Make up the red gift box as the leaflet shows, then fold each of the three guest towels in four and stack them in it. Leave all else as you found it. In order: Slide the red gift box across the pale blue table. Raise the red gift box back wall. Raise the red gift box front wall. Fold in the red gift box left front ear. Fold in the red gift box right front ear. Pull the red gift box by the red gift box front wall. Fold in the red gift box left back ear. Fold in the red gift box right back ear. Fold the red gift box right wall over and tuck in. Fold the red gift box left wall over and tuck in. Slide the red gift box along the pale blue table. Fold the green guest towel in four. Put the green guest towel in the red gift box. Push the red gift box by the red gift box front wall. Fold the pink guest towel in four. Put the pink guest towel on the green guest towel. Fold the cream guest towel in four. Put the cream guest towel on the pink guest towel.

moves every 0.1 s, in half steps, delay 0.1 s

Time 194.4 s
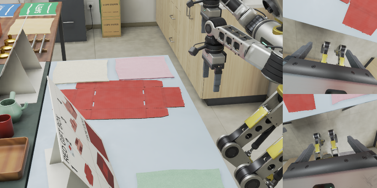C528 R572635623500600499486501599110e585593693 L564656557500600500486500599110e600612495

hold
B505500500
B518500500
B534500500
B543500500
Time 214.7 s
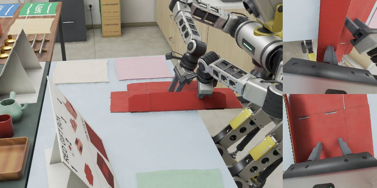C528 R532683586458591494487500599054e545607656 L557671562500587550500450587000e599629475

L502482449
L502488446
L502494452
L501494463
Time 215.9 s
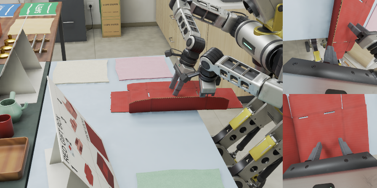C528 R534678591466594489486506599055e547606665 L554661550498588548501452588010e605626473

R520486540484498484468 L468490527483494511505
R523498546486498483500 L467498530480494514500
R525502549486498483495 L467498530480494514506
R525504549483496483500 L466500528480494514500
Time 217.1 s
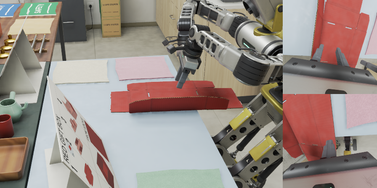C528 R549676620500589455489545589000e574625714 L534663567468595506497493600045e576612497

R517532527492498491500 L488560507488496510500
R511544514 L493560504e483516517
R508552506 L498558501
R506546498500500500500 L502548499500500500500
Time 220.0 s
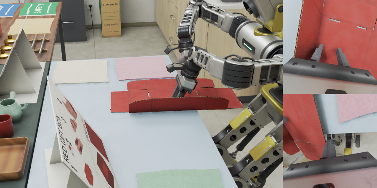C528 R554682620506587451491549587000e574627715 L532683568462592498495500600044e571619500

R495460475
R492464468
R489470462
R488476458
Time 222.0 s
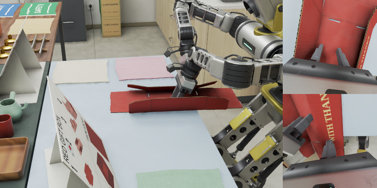C528 R551677593506587451491550586000e552618691 L532683568462592498494500600044e571619500

hold
hold
hold
R498498501
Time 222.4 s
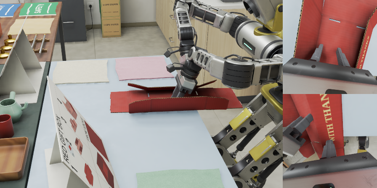C528 R551677593506587451491550586000e552618691 L532683568462592498494500600044e571619500

R500488510
R499478521
R499472530
R498472538
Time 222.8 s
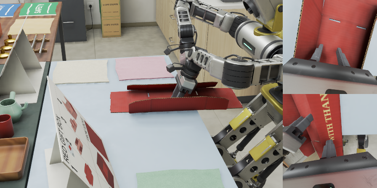C528 R551674596506587451491549586000e555617695 L532683568462592498494500600044e571619500

R496476545
R497484549
R497490552
R497496549
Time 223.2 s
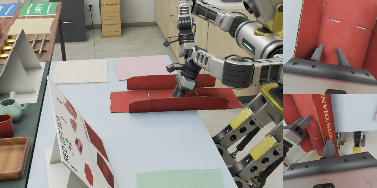C528 R551669606506587451491550586000e563619705 L532683568462592498494500600044e571619500

R497500544
R498502525
hold
hold
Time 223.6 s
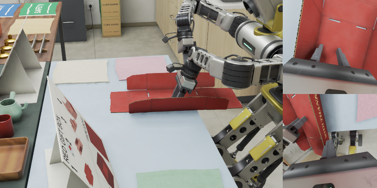C528 R550669613506587451491550586000e568621709 L532683568462592498494500600044e571619500

hold
hold
R507504505503502497500
R515508508506502492500e502490499
R526510512511502488500
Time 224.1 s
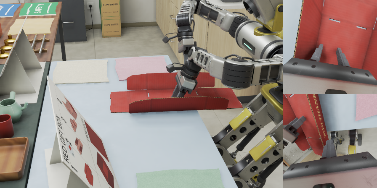C528 R552669614508588453493548588000e568620709 L532683568462592498494500600044e571619500

R534512516514502486500
R538514518514502486500
R538514518514502486500
R538514515514502486500
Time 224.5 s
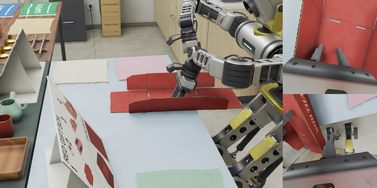C528 R560672618516591462499539592000e568620709 L532683568462592498494500600044e571619500

R538516508514502486500
R536518493508500488500
R533520480504500492500
R526518478501500494500
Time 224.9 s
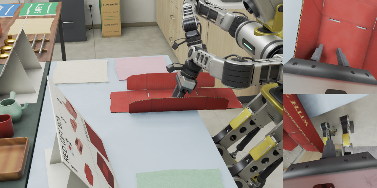C528 R568676617524592468503533595000e564619706 L532683568462592498494500600044e571619500

R520512483
R511506491
hold
hold
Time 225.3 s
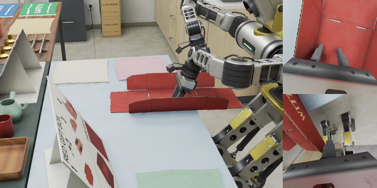C528 R571677614525591468503533594000e562619704 L532683568462592498494500600044e571619500

hold
R509502480e485486479
R518502459
R515500449501500504500
R505500446499500508500
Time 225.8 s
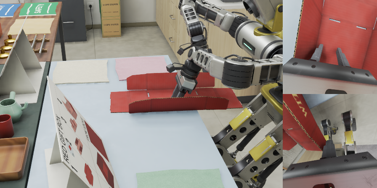C528 R574678609525591468503533595000e556616696 L532683568462592498494500600044e571619500

R497500446499500511500
R488500448499500511500
R476500452498500510500e480482451
R467500457498500510500e486484457
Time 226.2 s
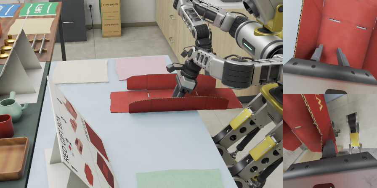C528 R572678597518593468500533595000e550611684 L532683568462592498494500600044e571619500

R458500465497500513500
R457500470499500511500
R472502485
R489502493500500503500
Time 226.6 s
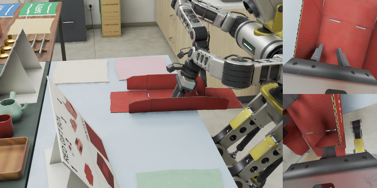C528 R564678590510594467497533594000e548610678 L532683568462592498494500600044e571619500

R497500500
hold
hold
R477502498
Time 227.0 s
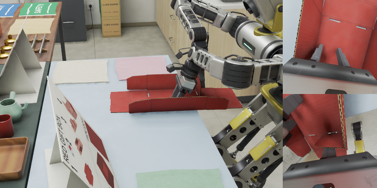C528 R564678590510594467497533594000e548610678 L532683568462592498494500600044e571619500

R458502496
R452502498
R455502506
R461500512
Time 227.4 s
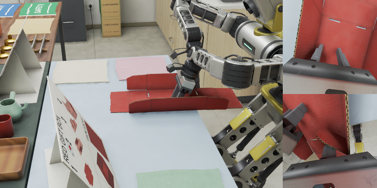C528 R556678590509594467497533594000e548613679 L532683568462592498494500600044e571619500

R466500512
R473500515
R480502514
R488502510e505496509
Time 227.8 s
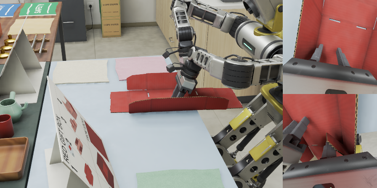C528 R549678593510594467497534594000e549615682 L532683568462592498494500600044e571619500

hold
hold
hold
R511498491
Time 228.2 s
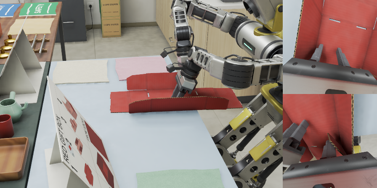C528 R548678594509594467497534594000e549614683 L532683568462592498494500600044e571619500

R523494484
R534492482
R541490487
R546486496
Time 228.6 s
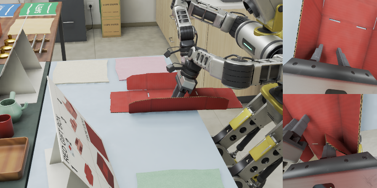C528 R555676590509594467497533594000e548611679 L532683568462592498494500600044e571619500

R547482503
R546478511
R543474521
R540468529e524476529
